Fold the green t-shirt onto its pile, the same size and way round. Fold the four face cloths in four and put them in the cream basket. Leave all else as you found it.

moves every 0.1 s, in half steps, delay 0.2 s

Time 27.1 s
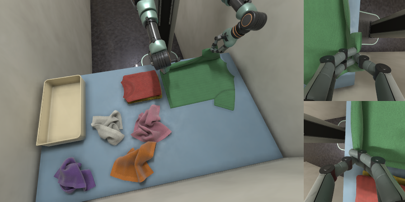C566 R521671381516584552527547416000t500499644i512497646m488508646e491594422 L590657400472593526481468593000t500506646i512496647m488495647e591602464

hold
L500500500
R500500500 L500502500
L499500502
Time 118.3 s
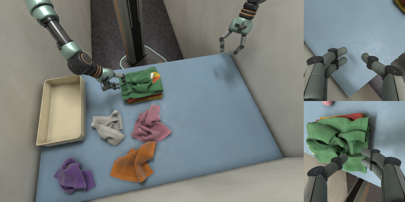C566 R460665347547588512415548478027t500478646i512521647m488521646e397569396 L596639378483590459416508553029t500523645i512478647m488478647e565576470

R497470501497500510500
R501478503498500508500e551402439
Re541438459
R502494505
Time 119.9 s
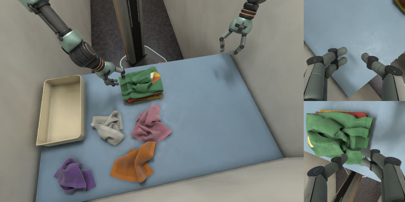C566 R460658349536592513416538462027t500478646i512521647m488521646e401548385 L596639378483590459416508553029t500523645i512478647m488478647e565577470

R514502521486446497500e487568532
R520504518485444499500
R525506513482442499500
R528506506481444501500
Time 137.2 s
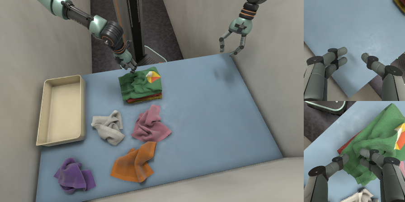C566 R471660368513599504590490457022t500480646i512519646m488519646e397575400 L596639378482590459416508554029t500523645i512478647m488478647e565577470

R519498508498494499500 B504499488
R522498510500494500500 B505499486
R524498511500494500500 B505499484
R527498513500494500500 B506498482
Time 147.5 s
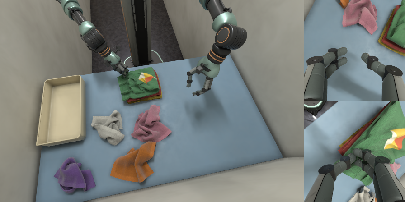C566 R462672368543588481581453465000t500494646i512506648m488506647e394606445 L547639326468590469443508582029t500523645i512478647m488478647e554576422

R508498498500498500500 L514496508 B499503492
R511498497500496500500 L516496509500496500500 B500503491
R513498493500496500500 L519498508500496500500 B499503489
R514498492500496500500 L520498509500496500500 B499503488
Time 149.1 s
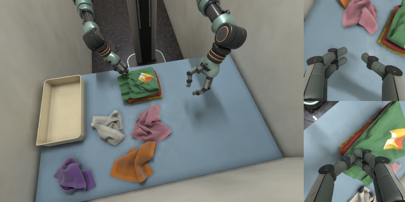C566 R462672368543588482581453465000t500494646i512506648m488506647e411616454 L547639326468590469442508581029t500523645i512478647m488478647e556588424

R527498485500490500500 L541498513500490500500 B498507476
R527498483497490501500 L539498512500490500500 B498507476
R527498483499492502500 L541498513500490500500 B498507476
R528498486500492500500 L542496514500490500500 B498508476
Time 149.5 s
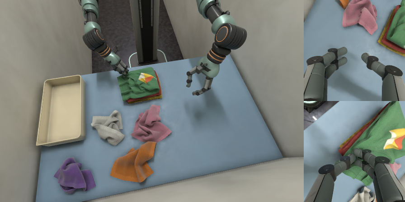C566 R462672368543588482581453465000t500494646i512506648m488506647e418618457 L547639326468590469442508581029t500523645i512478647m488478647e557591423

R527498483500490500500 L542498514500490500500 B498508475
R527498483500490500500 L542498514500490500500 B498508475
R530498482500490500500 L544498515500490500500 B498508474
R528498481500490500500 L542500514500492500500 B498508475
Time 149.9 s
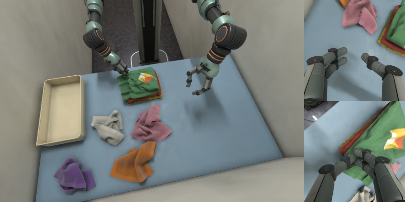C566 R462672368543588481581453465000t500494646i512506648m488506647e426619458 L547638326468590469442508581029t500523645i512478647m488478647e559594423

R529496484500490500500 L542498514500490500500 B498507475
R529498484500490500500 L542498514500490500500 B498507475
R527498483500490500500 L542498514500490500500 B498508475
R527498483500490500500 L542498511500490500500 B498508475
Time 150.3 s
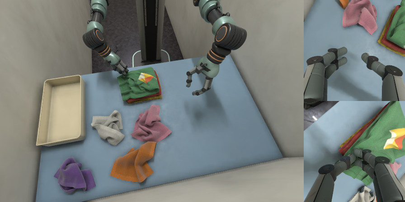C566 R462672368543588481581453464000t500494646i512506648m488506647e432619459 L547639326468590469442508581029t500523645i512478647m488478647e562598423

R529498484499490502500 L543498512500490500500 B498508475
R528498481499490502500 L542498514500490500500 B498508475
R527498483500490500500 L541498513500492500500 B498507476
R527498485500492500500 L539498512500492500500 B498507477
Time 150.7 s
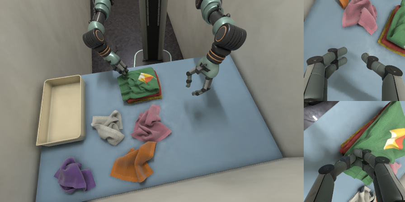C566 R462672368543588481581453465000t500494646i512506648m488506647e439619459 L546638325468590469442508581029t500523645i512478647m488478647e565600422

R524498486500492500500 L539498512500490500500 B498507477
R524498486500492500500 L536498513500490500500 B498507478
R525498484498492499500 L536498513500492500500 B498507478
R524498486498492499500 L536498513500492500500 B498507478
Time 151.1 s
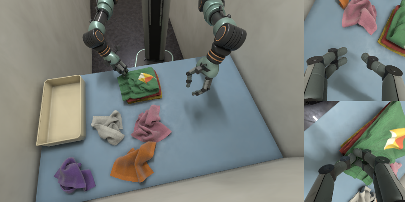C566 R462672368543588481581453464000t500494646i512506648m488506647e444617459 L546639326468590469443508581029t500523645i512478647m488478647e569603422

R524498486500492500500 L535498510500492500500 B498506479
R523498487500492500500 L534496509500492500500 B498506481
R520498488500492500500 L531498510500492500500 B499506482
R520498488500492500500 L528498511500494500500 B499506482
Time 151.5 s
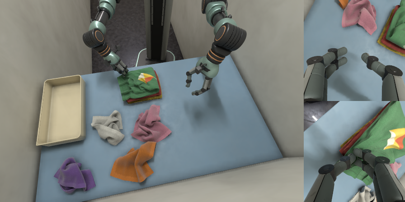C566 R462672368543588481581453464000t500494646i512506648m488506647e447616459 L546639326468590469443508582029t500523645i512478647m488478647e572604421

R517498489500494500500 L527498508500494500500 B499505483
R515498490499494502500 L527498508500494500500 B498504484
R515498493500494500500 L525498509500494500500 B498504485
R515496493500494500500 L520496509500494500500 B499504486
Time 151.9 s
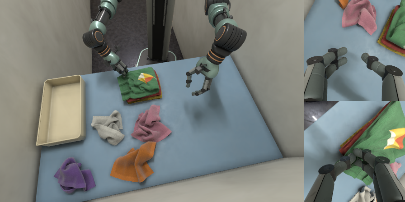C566 R462672368543588481581453464000t500494646i512506648m488506647e450614458 L546639325468590469443508582029t500523645i512478647m488478647e576606420

R513496493 L520498509498494499500 B499504487
R512498491500496500500 L519500506 B499504488
R511500492500496500500 L517498507500496500500 B499503490
R509498496500496500500 L515496506 B499503492
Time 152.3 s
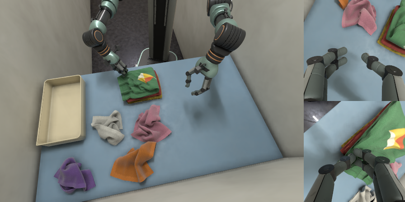C566 R461672369543588481581453464000t500494646i512506648m488506647e452613458 L546639326468590469443508582029t500523645i512478647m488478647e579606420

R508498498 L512498507500498500500 B499502493
R505498498498498499500 L509498505500498500500 B500502493
R505498498 L509498505 B500501495
R503498499500498500500 L505496503500498500500 B500501496
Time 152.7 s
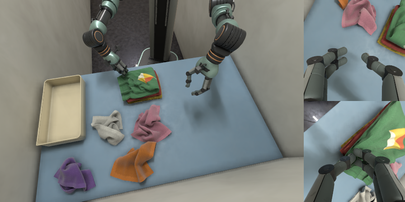C566 R462672369543588481581453464000t500494646i512506648m488506647e453612457 L546639326468590469443508582029t500523645i512478647m488478647e581607419

hold
L501496503
hold
hold
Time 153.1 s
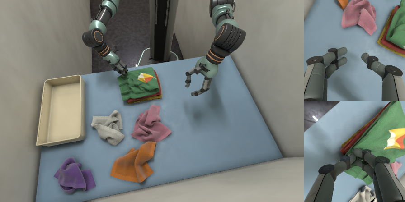C566 R461672368543588481581453464000t500494646i512506648m488506647e453611457 L546639325468590469443508582029t500523645i512478647m488478647e582607419

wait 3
R499496502 L499502502
Re499512497 L499510502e496512498
Re501524498 L500520504e497524496
Re503532499 L501526503e499530497
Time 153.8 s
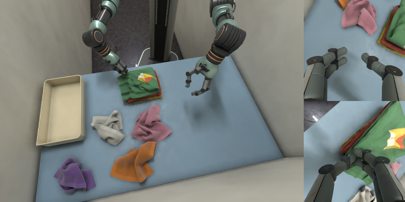C566 R461672369543588481581453464000t500494646i512506648m488506647e454611457 L546639325468590469443508582029t500523645i512478647m488478647e582607419

Re502532496 L499530502e497532496
Re502536496 L499532502e497536496
Re502538496 L499534502e497538496
Re503538495 L499536502e499540497
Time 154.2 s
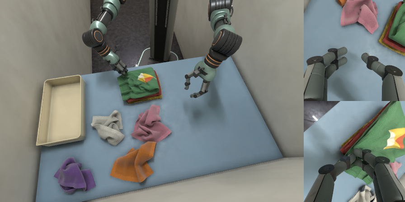C566 R461672368543588481581453464000t500494646i512506648m488506647e454618458 L546645325468590469443508582029t500523645i512478647m488478647e582613419

Re501536494 L499538502e496538498
Re501532494 L501534503e498536499
Re499528493 L501530503e498532499
Re499524493 L500524504e498526499
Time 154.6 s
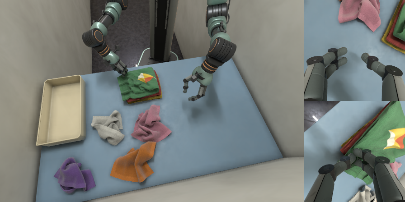C566 R461672369543588481581453464000t500494646i512506648m488506647e455626457 L546653325468590469443508582029t500523645i512478647m488478647e582621419

R499500502e498516495 L498516504e496518498
Re498508495 L499508502e496510498
L499502502
hold
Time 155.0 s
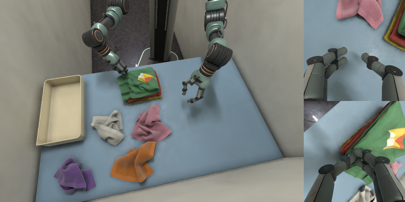C566 R461672369543588481581453464000t500494646i512506648m488506647e455631456 L546659325468590469443508582029t500523645i512478647m488478647e582627419

hold
hold
L473492508502508501500t500499500i500502500m500502500
L446486511504516502500t500497499i500503499m500503499
L434484512504520502500t500490497i500508498m500508498
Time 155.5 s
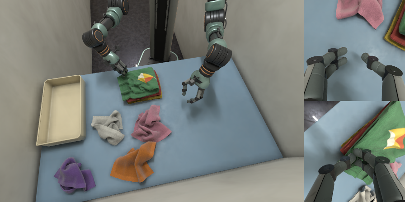C566 R461672368543588481581453464000t500494646i512506648m488506647e455632456 L546659325468590469443508582029t500523645i512478647m488478647e582628419

L436486513504520500500t500497499i500502499m500502499
L435486515504520502500t500491497i500507498m500507498
L437488516504518502500t500501501i500500501m500500501
L439492515504518502500t500495499i500504499m500504499
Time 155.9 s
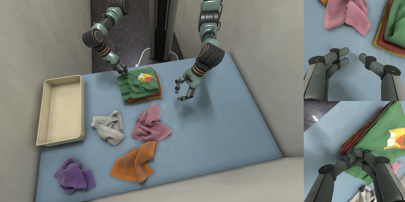C566 R461672368543588481581453464000t500494646i512506648m488506647e455632456 L534657328463590476454505589017t500517644i512483645m488483645e573627416

L442492514504520502500t500505503i500497502m500496502
L444494515504520502500t500505502i500497501m500497501
R501498503 L444496515504520502500
L443498517502516501500
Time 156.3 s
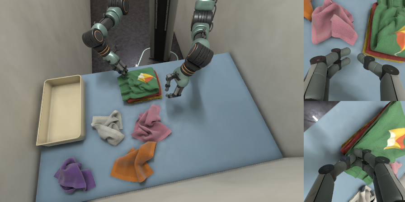C566 R461672368543588481581453464000t500494646i512506648m488506647e455632456 L521655330459590484467502594013t500515644i512485645m488485645e563625414

L445498518498514499500
L446500516496514500500
L450502516496514500500
L450504516496512500500
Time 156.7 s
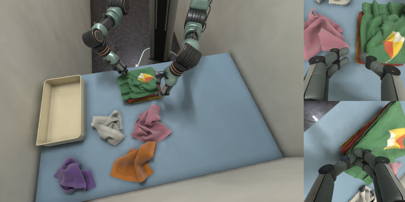C566 R461672369543588481581453464000t500494646i512506648m488506647e455632456 L508655334457590490479501598022t500520645i512481646m488482646e555623413

L449506518496512500500
L451508519496514500500
L452508517497514501500
L455510516498512499500
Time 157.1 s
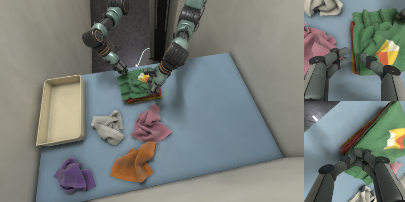C566 R461672369543588481581453464000t500494646i512506648m488506647e455632456 L498657337457590492489504599022t500520645i512481646m488481646e547623415

L459510516496512498500
L474506511
hold
hold
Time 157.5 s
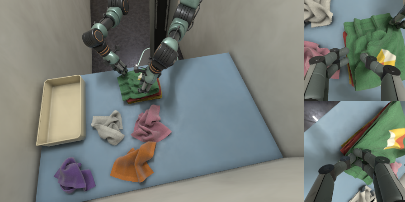C566 R461672369543588481581453464000t500494646i512506648m488506647e455632456 L488659340457590494498506600022t500520645i512481646m488481646e541621417

hold
hold
L501498503
hold
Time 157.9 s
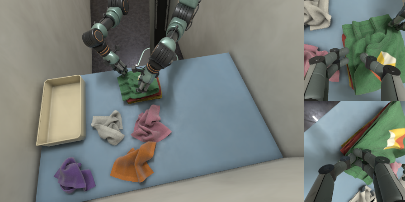C566 R461672369543588481581453464000t500494646i512506648m488506647e455632456 L487659340457590494499506600022t500520645i512481646m488481646e540621417

L499498502
hold
hold
L502498501
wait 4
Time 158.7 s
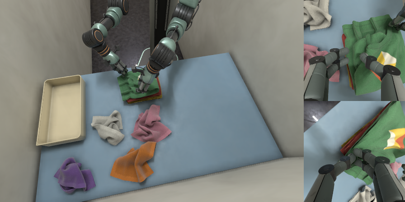C566 R461672369543588481581453464000t500494646i512506648m488506647e455632456 L486659340457590494499506600022t500520645i512481646m488481646e540621417

L495510502502502501500
L489522503
L487526502502500501500
L486526504504500502500
L487526502
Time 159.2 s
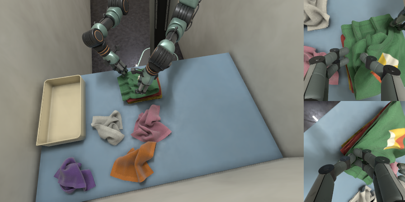C566 R461672369543588481581453464000t500494646i512506648m488506647e455632456 L485663340456590495500505600022t500520645i512481646m488481646e540620417

L487526502504502502500
L486526501
L488522500502500501500
L494514503
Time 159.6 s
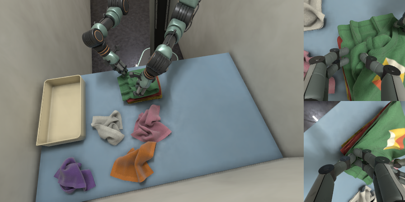C566 R461672369543588481581453464000t500494646i512506648m488506647e455632456 L482669340455589498501502600022t500520645i512481646m488481646e539619415

hold
L501498503
hold
hold
Lt500496500i500504500m500504500
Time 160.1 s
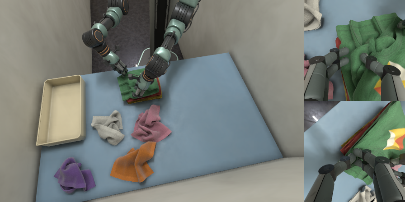C566 R461672369543588481581453464000t500494646i512506648m488506647e455632456 L481672340455589499501502600022t500520645i512481646m488481646e539618414

Lt500495500
Lt500495500i500505500m500505500
Lt500495500i500505500m500505500
Lt500495500i500505500m500505500
Lt500495500i500505500m500505500
Lt500495500i500505500m500505500
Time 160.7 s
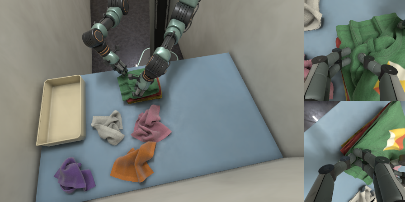C566 R461672369543588481581453464000t500494646i512506648m488506647e455632456 L481672340455589499501502600012t500515645i512486646m488486646e538618414

Lt500495500i500505500m500505500
Lt500495500i500505500m500505500
Lt500495500i500505500m500505500
Lt500494500i500506500m500506500
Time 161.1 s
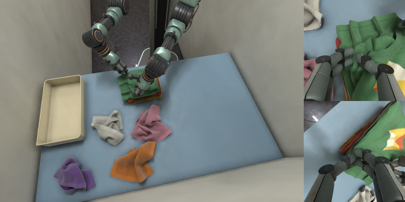C566 R461672369543588481581453464000t500494646i512506648m488506647e455632456 L481672340455589499501502600001t500509646i512491647m488491647e538618414

Lt500497499i500507499m500507499
Lt500496499i500503499m500503499
Lt500485492i500511495m500512494
Lt500474485i500517490m500520489
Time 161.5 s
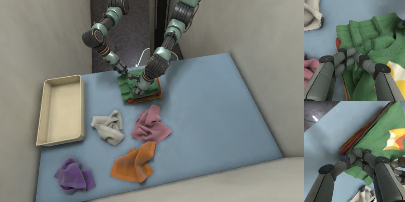C566 R461672369543588481581453464000t500494646i512506648m488506647e455632456 L481672340455589499501502600000t500507647i512495647m488494648e538618414

Lt500468479i500522487m500526485
hold
hold
hold
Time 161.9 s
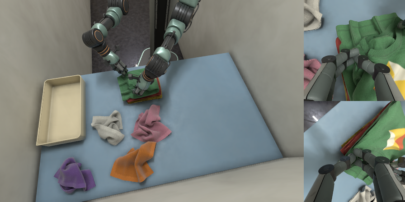C566 R461672369543588481581453464000t500494646i512506648m488506647e455632456 L481672340455589499501502600000t500503645i512502644m488494648e538618414

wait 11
R500494500 L495490497500498500500
R500492500 L488484493499494502500
R500492500 L484482491499492502500
R502494501 L486484492499492502500
R502494501 L486488492498492504500
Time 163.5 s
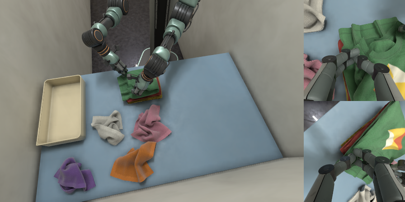C566 R461671368543588481581453464000t500494646i512506648m488506647e455632456 L479670339455589497498502600000t500503645i512502644m488494648e538617414

R502494501 L485492494498492504500
L485494494497492501500
L485496494497492501500
R500498500 L485500494499492502500
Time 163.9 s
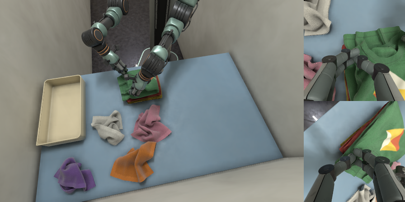C566 R461670368543588481581453464000t500494646i512506648m488506647e455631456 L476668337453588494492503600000t500503645i512502644m488494648e536616413

L485504494499490502500
R502496501 L485504494497492501500
L486506497497492501500
L491502500
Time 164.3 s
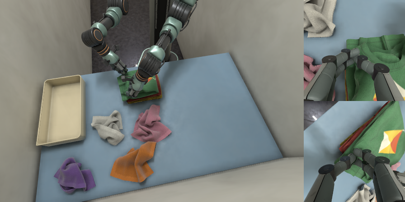C566 R461670368543588481581453464000t500494646i512506648m488506647e455631456 L472669335453588490486504599000t500503645i512502644m488494648e535614413

hold
L502498501
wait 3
R499500502
hold
hold
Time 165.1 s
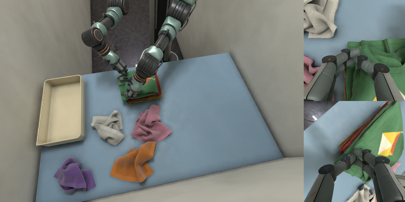C566 R461670368543588481581453464000t500494646i512506648m488506647e455631456 L471670334453588488483504598000t500503645i512502644m488494648e534614413

hold
R501500503 L503502499
R501504503 L502504496
R501508503 L503506495
R501506503 L503504495
